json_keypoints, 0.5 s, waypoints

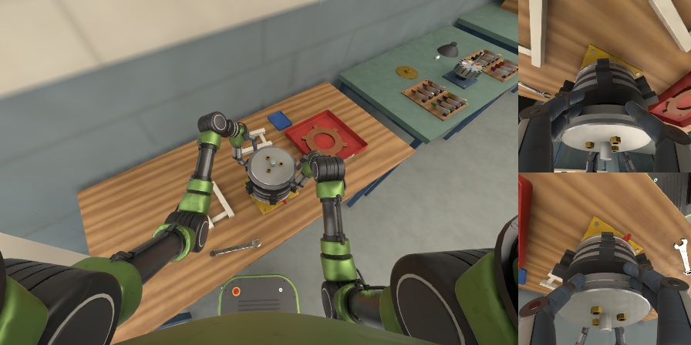R 521 -163 1003, 17 32 -93, -93 36 -5, 57, tips 0 -36 145, 12 34 146, -12 42 147. L 619 20 1002, -19 -32 -93, 80 -60 5, 58, tips 0 38 146, 12 -36 147, -12 -38 147. Base. Camera 104 -3 1718, 52 -2 -86, -3 -100 0
{"right": {"points": [500.0, -202.0, 1114.6, 556.4, -177.4, 1004.6, 484.8, -149.6, 1001.0], "thumb": [0.0, -35.8, 145.2], "index": [11.5, 34.5, 146.1], "middle": [-11.5, 41.9, 146.8]}, "left": {"points": [641.4, 58.7, 1113.3, 650.3, -3.8, 1003.9, 588.0, 43.6, 999.9], "thumb": [0.0, 38.1, 145.6], "index": [11.5, -36.4, 146.7], "middle": [-11.5, -38.4, 146.9]}, "base": [0.0, 0.0, 0.000]}

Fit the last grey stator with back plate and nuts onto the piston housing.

{"right": {"points": [511.1, -194.1, 1116.6, 562.8, -167.8, 1005.0, 491.6, -142.3, 1003.5], "thumb": [0.0, -36.7, 145.8], "index": [11.5, 35.2, 146.9], "middle": [-11.5, 36.1, 146.6]}, "left": {"points": [644.1, 53.2, 1102.3, 646.0, -12.0, 994.6, 585.6, 33.7, 992.6], "thumb": [0.0, 40.1, 145.9], "index": [11.5, -36.6, 146.7], "middle": [-11.5, -27.4, 145.9]}, "base": [0.2, -0.1, 0.000]}
